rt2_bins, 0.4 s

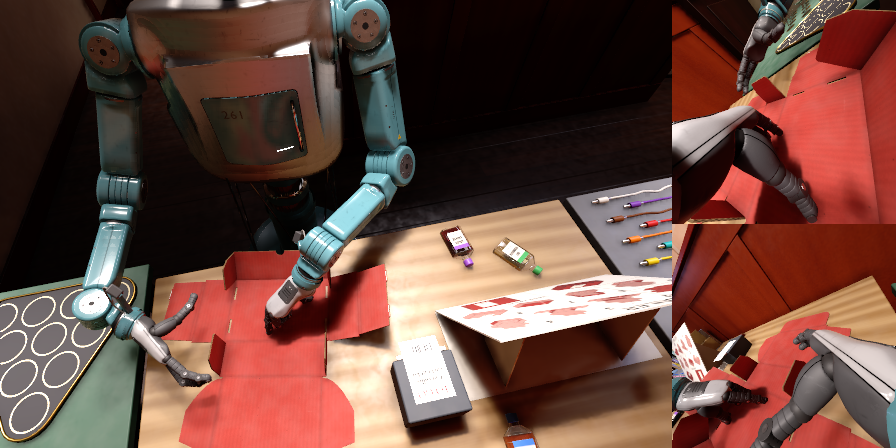R 527 -135 91, -26 92 -28, 96 21 -21, 96, tips 15 -36 106, 21 129 107, 4 130 108. L 473 19 12, 3 -4 -100, -60 80 -5, 75, tips 15 18 119, 16 -101 125, 6 -44 74. Base. Camera 785 152 808, -57 0 -82, 8 100 -6

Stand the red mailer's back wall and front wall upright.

0 117 139 94 136 137 123 0 128 128 128 128 128 128 128 128 128 128 128 128 128 128 128 96 128 128 128 128 128 128 128 128 128 128 128 128
